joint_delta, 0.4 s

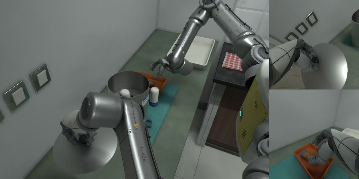R joints 99 77 -127 129 -156 80 -7, 558 -419 1007, 60 4 -80, 35 -91 21, 55, tips 13 15 134, 26 87 136, 7 87 135, -11 44 71. L joints 73 77 -52 120 77 -72 46, 637 270 1219, 0 0 -100, -96 30 0, 22, tips 15 -30 134, 25 -68 135, 7 -68 136, -11 -63 131. Torso joints 782. Base. Camera 371 621 1775, 21 -73 -65, -96 -28 1

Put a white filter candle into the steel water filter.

R574552525530578419175499t500500500i500501500m500500500r500500500 L501500500499501499499485t498482494i498511496m500507497r500499500 B500500500
